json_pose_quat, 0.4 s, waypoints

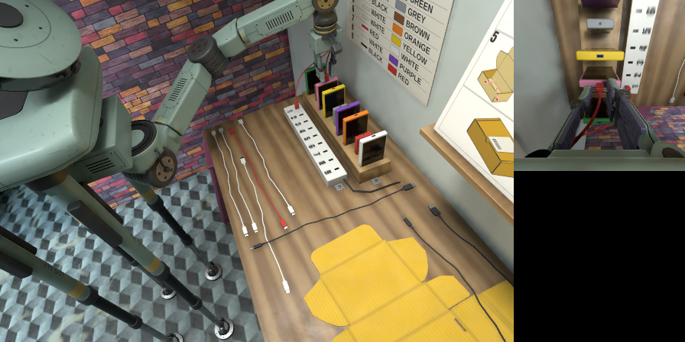R 812 169 187, 0 6 -100, -100 -2 0, 24. Base. Camera 475 -664 798, 2 66 -75, 94 -27 -20
{"arm": {"position": [0.812, 0.169, 0.187], "rotation": [0.023, -0.715, 0.698, 0.023], "gripper": 0.024}, "base": [0.000, 0.000, 0.000]}

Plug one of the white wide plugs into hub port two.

{"arm": {"position": [0.802, 0.170, 0.263], "rotation": [0.006, -0.753, 0.658, 0.006], "gripper": 0.050}}
